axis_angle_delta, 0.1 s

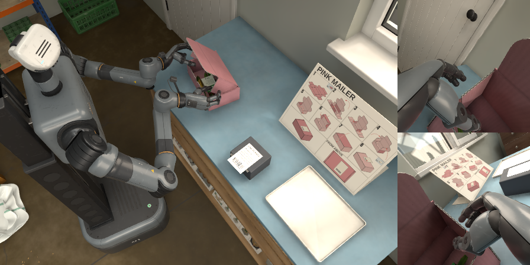R 596 -11 117, 84 41 -35, 43 -90 0, 30, tips 17 23 124, 26 70 125, 6 70 125, -13 40 66. L 599 212 116, 85 -38 -35, -40 -92 1, 80, tips 17 2 124, 28 -95 124, 6 -95 124, -13 -40 66. Base. Camera 253 -836 1288, 15 49 -86, 91 -40 -7

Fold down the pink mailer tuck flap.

right position: -0.5 -0.2 0.3; gripper: 3.0; thumb: 0.0 0.0 0.0; index: 0.0 0.0 0.0; middle: 0.0 0.0 0.0; ring: 0.0 0.0 0.0
left position: -0.5 0.2 0.3; gripper: 8.0; thumb: 0.0 -0.1 0.0; index: 0.0 0.0 0.0; middle: 0.0 0.0 0.0; ring: 0.0 -0.1 -0.1
base: 0.0 0.0 0.0
